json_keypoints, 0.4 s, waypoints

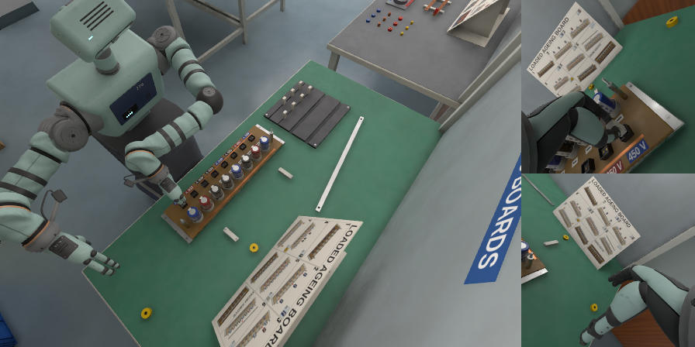R 501 -422 231, 0 0 -100, 100 0 0, 81, tips 13 -10 103, 18 89 104, 3 90 105. L 480 -193 64, 2 1 -100, -100 9 -2, 2, tips 13 -29 104, 13 -48 105, 5 -38 53. Base. Camera 892 -281 832, -28 37 -89, 84 55 -3
{"right": {"points": [500.9, -421.6, 350.8, 450.3, -421.6, 231.0, 550.9, -421.5, 230.7], "thumb": [12.6, -10.5, 103.3], "index": [17.8, 89.1, 104.2], "middle": [3.5, 89.7, 105.2]}, "left": {"points": [477.7, -193.6, 183.7, 469.4, -191.9, 63.5, 491.1, -193.9, 64.0], "thumb": [12.9, -28.6, 103.7], "index": [13.4, -47.9, 105.1], "middle": [5.3, -38.1, 52.8]}, "base": [0.0, 0.0, 0.000]}

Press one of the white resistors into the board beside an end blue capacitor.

{"right": {"points": [501.1, -421.7, 350.6, 450.5, -421.6, 230.7, 551.1, -421.4, 230.4], "thumb": [12.6, -10.3, 103.3], "index": [17.8, 89.0, 104.3], "middle": [3.4, 89.6, 105.3]}, "left": {"points": [476.7, -193.1, 180.3, 469.1, -191.5, 60.2, 489.0, -193.3, 60.6], "thumb": [15.9, -45.7, 97.6], "index": [16.4, -31.0, 98.1], "middle": [5.3, -37.5, 53.3]}}
